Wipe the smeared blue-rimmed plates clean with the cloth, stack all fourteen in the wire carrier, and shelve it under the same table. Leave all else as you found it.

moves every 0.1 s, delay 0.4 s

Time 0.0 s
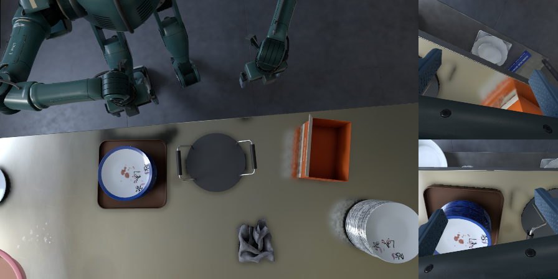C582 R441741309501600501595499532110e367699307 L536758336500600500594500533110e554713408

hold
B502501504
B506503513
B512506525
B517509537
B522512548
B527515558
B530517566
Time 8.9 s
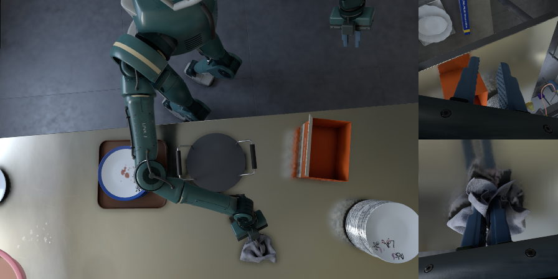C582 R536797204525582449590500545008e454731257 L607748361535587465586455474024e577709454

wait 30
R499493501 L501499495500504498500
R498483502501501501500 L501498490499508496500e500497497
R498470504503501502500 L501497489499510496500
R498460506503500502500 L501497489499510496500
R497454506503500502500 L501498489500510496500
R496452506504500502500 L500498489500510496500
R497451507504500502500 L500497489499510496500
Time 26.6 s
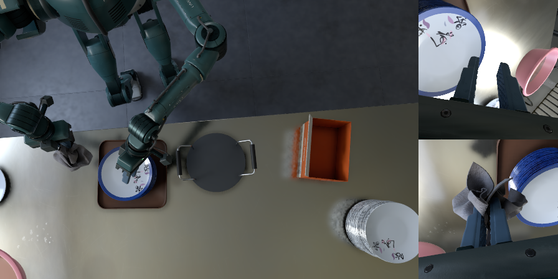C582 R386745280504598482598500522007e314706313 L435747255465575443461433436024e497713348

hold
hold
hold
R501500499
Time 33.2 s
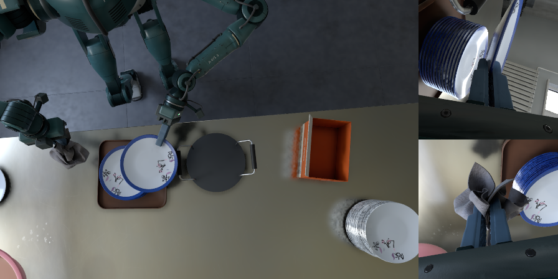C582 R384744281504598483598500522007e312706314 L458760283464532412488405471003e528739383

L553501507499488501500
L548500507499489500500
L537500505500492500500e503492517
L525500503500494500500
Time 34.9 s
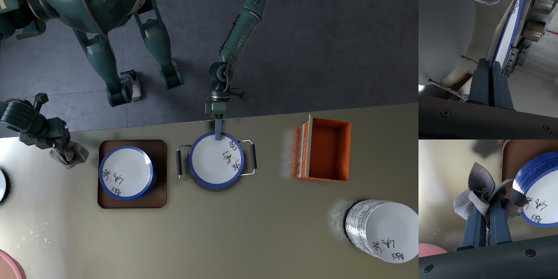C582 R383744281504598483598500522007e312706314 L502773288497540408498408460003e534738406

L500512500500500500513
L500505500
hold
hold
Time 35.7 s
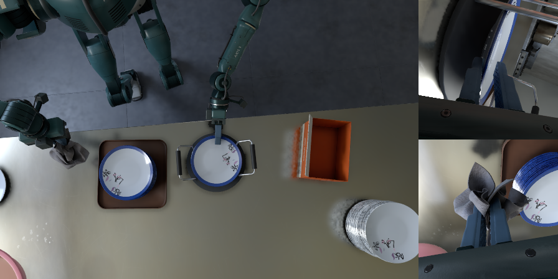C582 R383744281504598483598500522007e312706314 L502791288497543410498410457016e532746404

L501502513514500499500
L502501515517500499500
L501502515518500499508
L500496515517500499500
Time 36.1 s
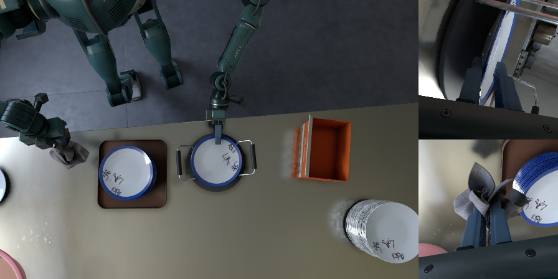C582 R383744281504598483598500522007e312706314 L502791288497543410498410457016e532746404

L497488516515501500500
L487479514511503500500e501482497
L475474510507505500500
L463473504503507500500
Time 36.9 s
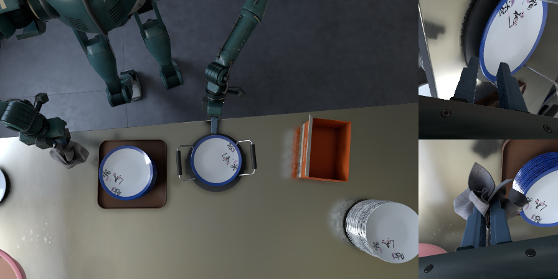C582 R383744282504598483598500522007e312706314 L497784300495575434494434425024e534730401

L459478476500509500500
Re500500500 L462479469500508501500e481489459
L464481464499507501500e478489460
L466481462499507500500
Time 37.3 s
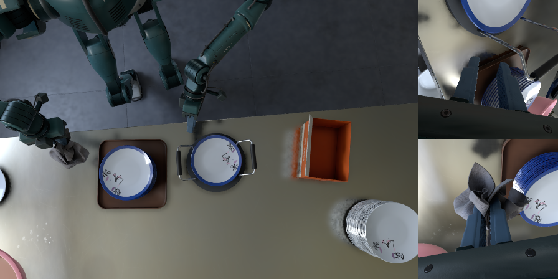C582 R384744281504598483598500522007e312706314 L477772297485575436482434427024e532727391

L467482462499507500500
L468482462499508500500
L468482463499508501500
L469482464499507501500
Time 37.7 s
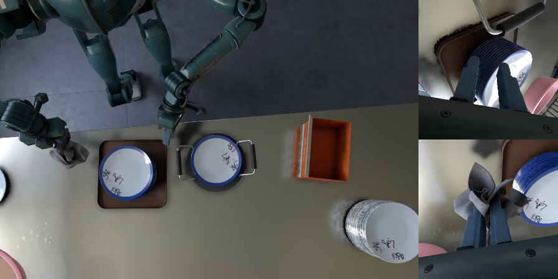C582 R383744281504598483598500522007e312706314 L460763284477575438474434430024e524723373

L471484467499506500500
L478488475500504500500
L486492483500503500500e480494488
L494495491
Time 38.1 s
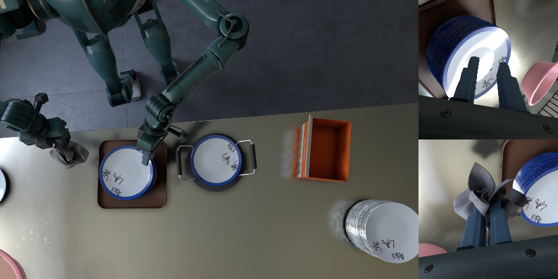C582 R383744281504598483598500522007e312706314 L445756267470574441466433434024e510721357

hold
hold
hold
L500501500
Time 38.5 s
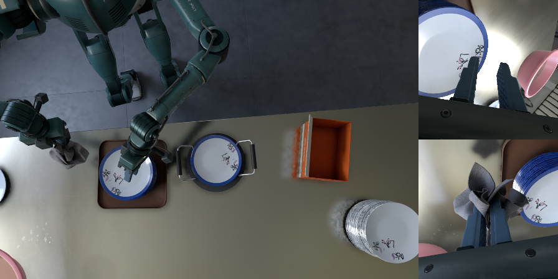C582 R383744281504598483598500522007e312706314 L435750255465575443461433436024e498719347

hold
L500501500
hold
hold
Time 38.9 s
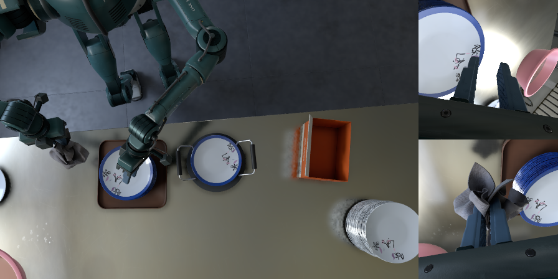C582 R383744281504598483598500522007e312706314 L435750255465574443461433437024e497718347

hold
L495506498
L489514496499500501500
L481523494
L475529492
L473533492499500501500
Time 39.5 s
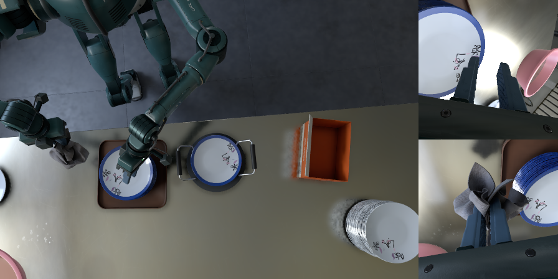C582 R384744282504598483598500522007e312706314 L435750255465574443461433437024e497718347

L474533492
L483530494
L492527497499500500500
L498521499
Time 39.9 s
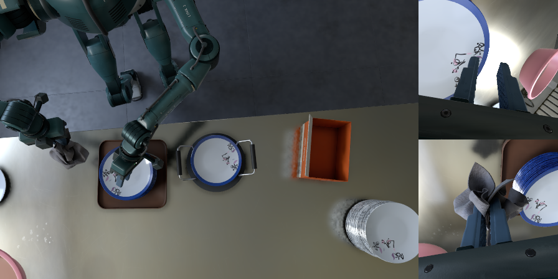C582 R383744282504598483598500522007e312706314 L426761252464573442462432437024e492723344

L500514501e500504500
L503507505
L507505511
L510505514
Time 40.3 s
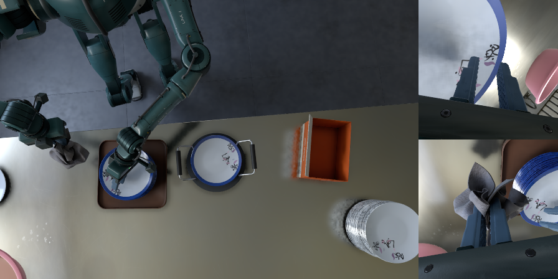C582 R383744281504598483598500522007e312706314 L420774250464572441462431438024e485730341

L511505514
L510506513
L509505512
L507499510
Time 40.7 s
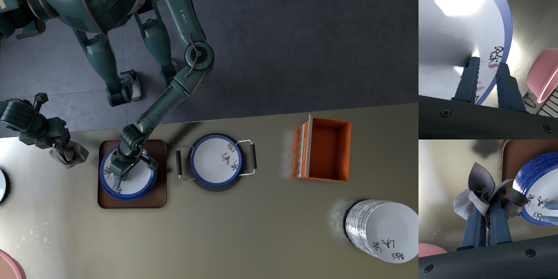C582 R383744282504598483598500522007e312706314 L421775253463571440463430439022e488731342

L506490508501500500500
L506479509498500501500
L509473514496500502500
L516481524494500504500
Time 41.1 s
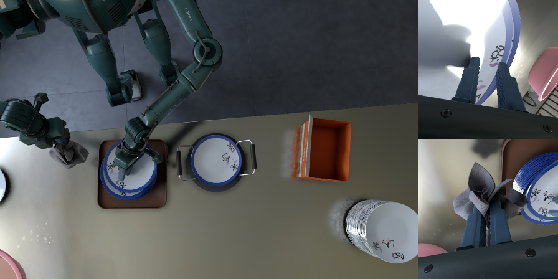C582 R383744282504598483598500522007e312706314 L424775257463571440463430440022e494731345

L521492533491500506500e540503531
L524498537490500506500e541509537
L524499538490500506500
L523501537491500506500
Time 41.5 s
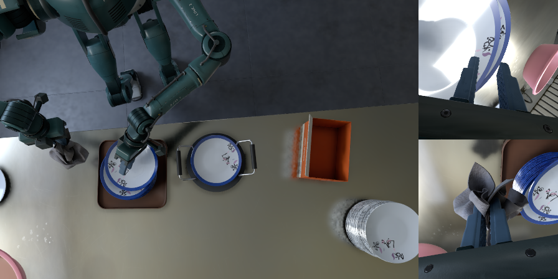C582 R383744281504598483598500522007e312706314 L428766263462568437464427442024e500728349

L520504533491501506500
L512513520491501506500
L505522506492500505500
L497521494495500503500
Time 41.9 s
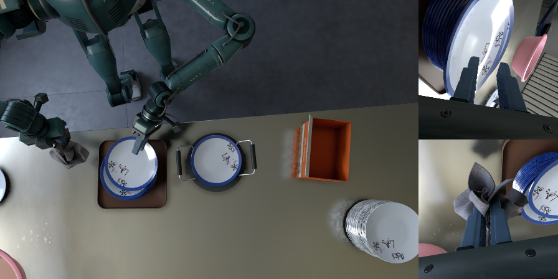C582 R383744281504598483598500522007e312706314 L438765280456554428472416454024e518732364

L493516488497500502500
L491510487
L493507488
L496503493
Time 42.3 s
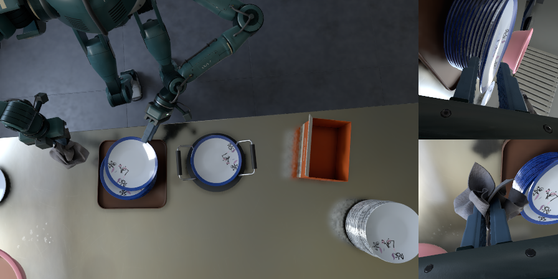C582 R384744281504598483598500522007e312706314 L442771287452541422478409465024e525742378

L499502498
hold
L500500500500500500476
hold
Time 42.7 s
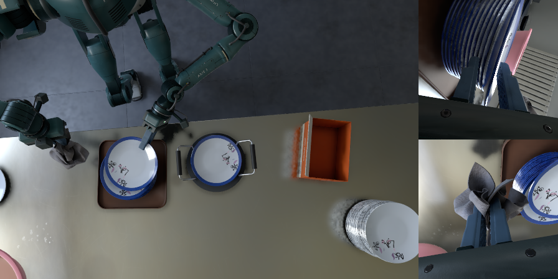C582 R383744281504598483598500522007e312706314 L439775281452539422479408467024e521748375

hold
hold
hold
hold
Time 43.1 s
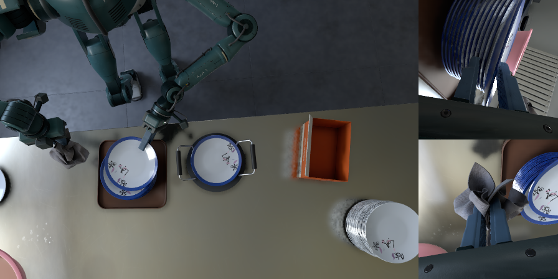C582 R383744281504598483598500522007e312706314 L439776281452539422479408466019e521748374

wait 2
L500492499499500501500
L499481498497499502500
L502471498495499503500
L508468499494498503500
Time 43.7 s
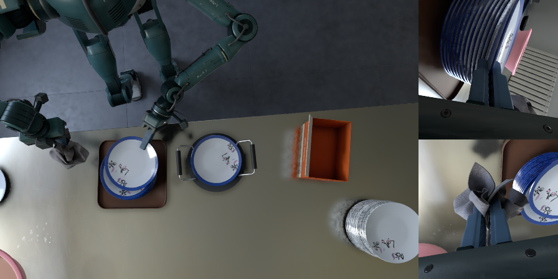C582 R383744282504598483598500522007e312706314 L439775281452539422479408467003e521748374

L525473501496494502500
L540480505498491501500
L550489506499489501500
L553497506499488501500
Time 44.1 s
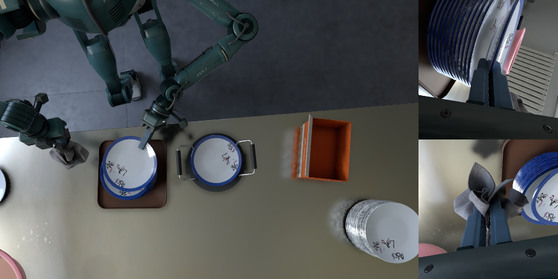C582 R383744281504598483598500522007e312706314 L439769281452536420482407469003e521747374

L555500506499487501500
L556501506499487500500
L556501507500487500500
L555501507500487500500
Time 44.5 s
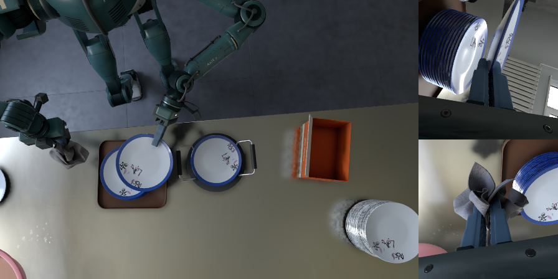C582 R384744281504598483598500522007e312706314 L455760282461532414487405470003e527743384

L553501506499488500500
L549501506499489500500
L537501505499491500500
L525500503499494500500
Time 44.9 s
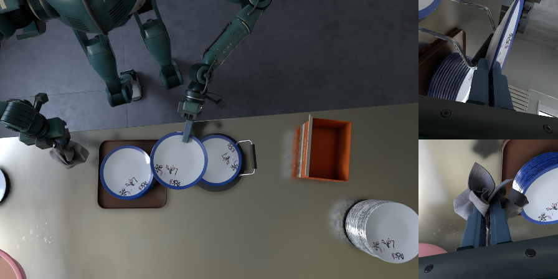C582 R384744281504598483598500522007e312706314 L479761285479532408493405468003e532742398

L511500501
hold
hold
L500499500
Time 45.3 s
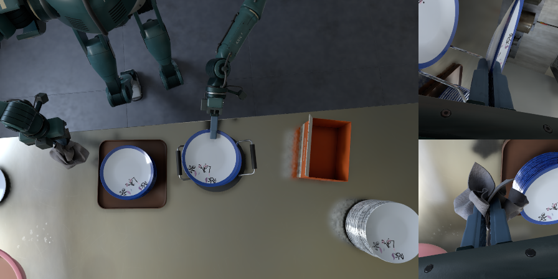C582 R384744281504598483598500522007e312706314 L500761288495532405498405468003e534740408

hold
L500498500
hold
L500498500
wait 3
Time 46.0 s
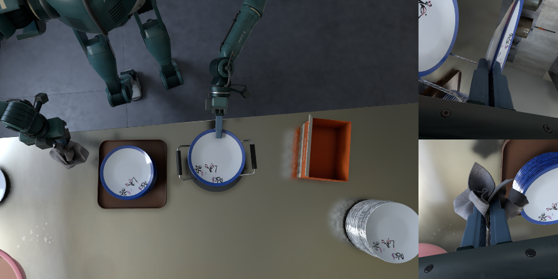C582 R384744281504598483598500522007e312706314 L502761288496532405499405468003e534739409

L500507499502500500500
L499516499504500500500
L499526498505500500500
L499533498506500500500
L500537499505500500500
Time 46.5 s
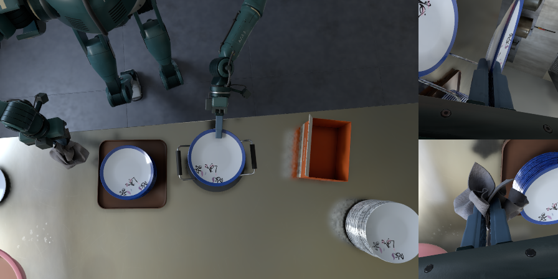C582 R384744281504598483598500522007e312706314 L502761288496532405499405468003e534739409

L500538500e497510495
L500534500501500500500e497511496
L499526500501500500500
L499517500
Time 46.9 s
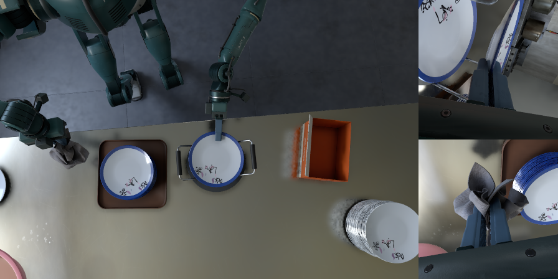C582 R384744281504598483598500522007e312706314 L502772288497540409499408460003e533741406

L501511500500500500513
L500505500
hold
hold
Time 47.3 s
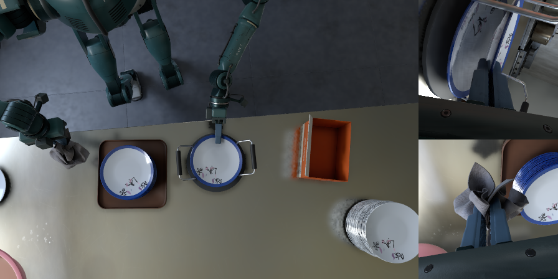C582 R384744281504598483598500522007e312706314 L502787288496543410499410457003e532746404

hold
hold
L501500507506500499500
L501501513513500499500
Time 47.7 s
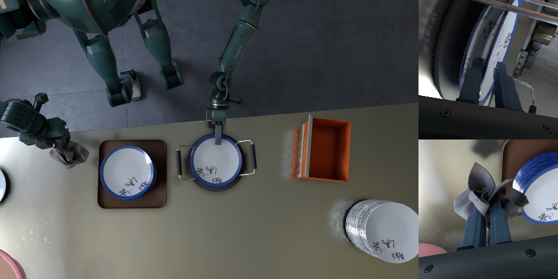C582 R383744281504598483598500522007e312706314 L502790288496544410499410456016e532748404

L500501515516500499500
L501502516517500499508
L500498516516500500500
L498491515515500500500
L490482514512502499500
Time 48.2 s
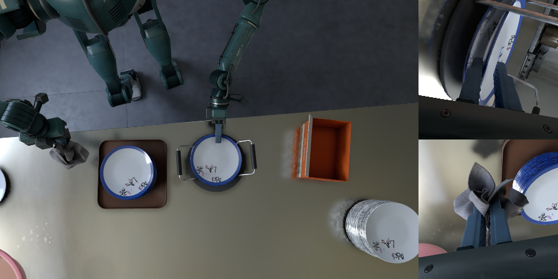C582 R384744281504598483598500522007e312706314 L502790290497552414498414448016e533744404

L479475511509505499500
L466474505505507500500
L455476499501509500500
L451477494499510500500
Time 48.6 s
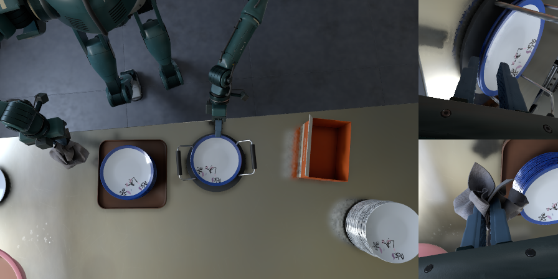C582 R384744282504598483598500522007e312706314 L502789297498570429498429430024e534737403

L451477490499511500500
L453478483499510501500e489494464
L456479476500509501500e485492459
L461481470500509500500e481494458
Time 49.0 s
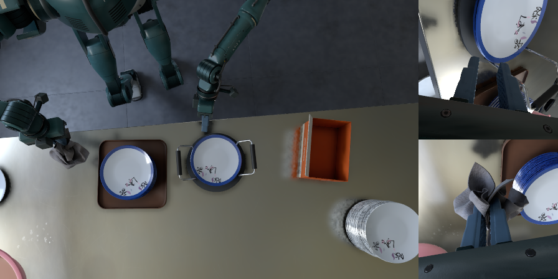C582 R384744282504598483598500522007e312706314 L488778299491576435489435425024e533734398

L464481465499508500500e478495459
L466482463499507501500e475493460
L466483462499508500500e472491461
L467483461499508500500
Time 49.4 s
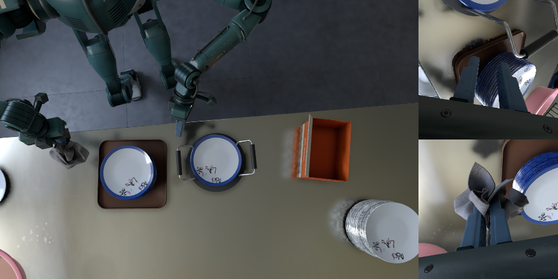C582 R384744282504598483598500522007e312706314 L468768292481575437479434428024e528731382

L468483462499507500500
L469484464499507500500
L471485466499506501500
L479488474500504501500
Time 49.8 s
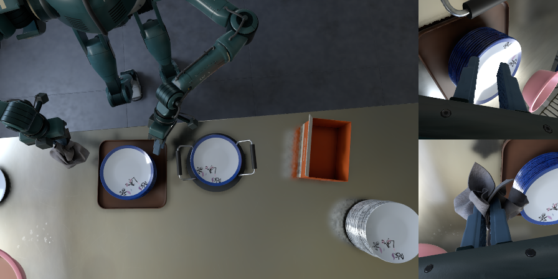C582 R383744281504598483598500522007e312707314 L453760276474575439470434431024e517728364

L487492483500503500500
L494496492499502500500
hold
hold
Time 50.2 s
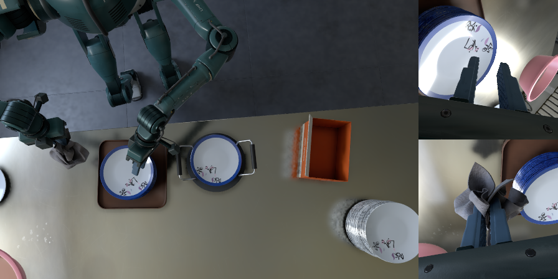C582 R383744281504598483598500522007e312707314 L439753259467574442463433435024e502725350

hold
hold
hold
L501501500
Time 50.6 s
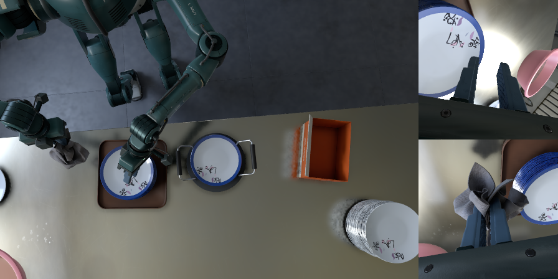C582 R384744281504598483598500522007e312707314 L435751255465574443461433437024e497724346

hold
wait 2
L494506498
L488513496
L480523494499500500500
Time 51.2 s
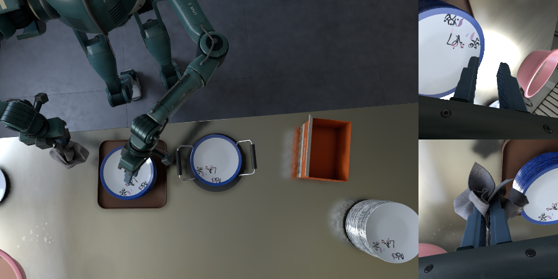C582 R383744281504598483598500522007e312707314 L436752255465574442462433437024e497725347

L474529493
L471533492499500501500
L474533492e480513492
L483531495
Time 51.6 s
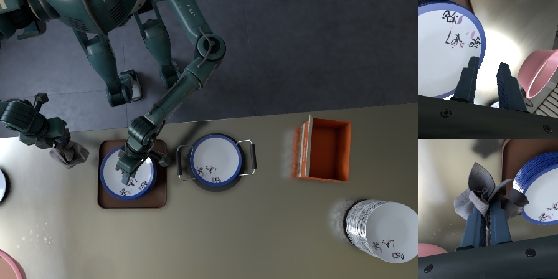C582 R383744281504598483598500522007e312707314 L432755254465574442462432437024e495726346

L492526498
L498521499
L500514500
L503507505
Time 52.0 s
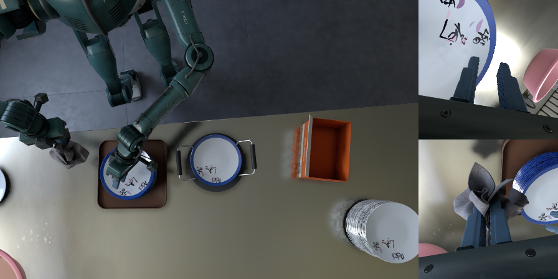C582 R383744281504598483598500522007e312706314 L421770250464573442462432438024e487732342

L507504510
L509505513
L510505514
L510505514
